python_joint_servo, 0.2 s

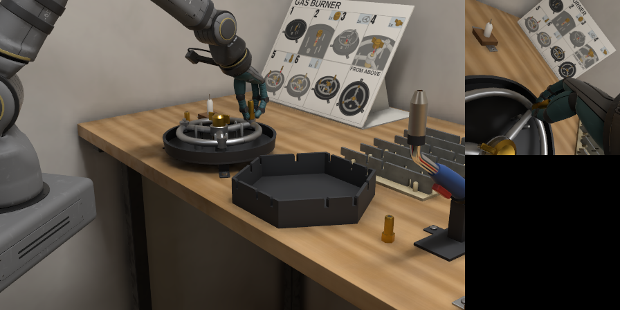R joints 57 28 26 99 -13 19 -2, 499 -277 925, 0 0 -100, 91 -42 -1, 11, tips 13 30 105, 18 54 105, 3 52 105. Torso joints 524. Base. Camera -659 -649 1255, 89 32 -33, 33 -94 -2
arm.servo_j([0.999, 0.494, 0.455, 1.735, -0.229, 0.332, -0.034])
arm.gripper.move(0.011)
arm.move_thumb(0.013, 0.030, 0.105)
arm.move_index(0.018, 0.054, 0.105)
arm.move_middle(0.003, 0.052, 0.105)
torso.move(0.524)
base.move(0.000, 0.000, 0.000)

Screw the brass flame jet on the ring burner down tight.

arm.servo_j([0.499, 0.446, -0.036, 1.747, -0.451, 0.363, 0.667])
arm.gripper.move(0.000)
arm.move_thumb(0.016, 0.056, 0.092)
arm.move_index(0.017, 0.037, 0.098)
arm.move_middle(0.004, 0.043, 0.101)
